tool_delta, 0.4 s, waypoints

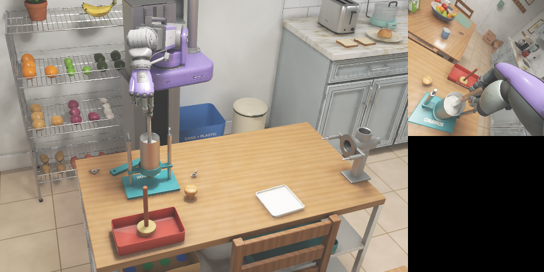R -148 730 1235, 1 100 0, 15 0 -99, 2, tips 15 39 121, 24 60 122, 6 53 122, -8 28 64, -17 31 57. Base. Camera 1039, 3 55 83, 100 -5 0

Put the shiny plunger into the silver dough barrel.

R501501548500500500498t503517492i498488497m501497499r500500499l500500501
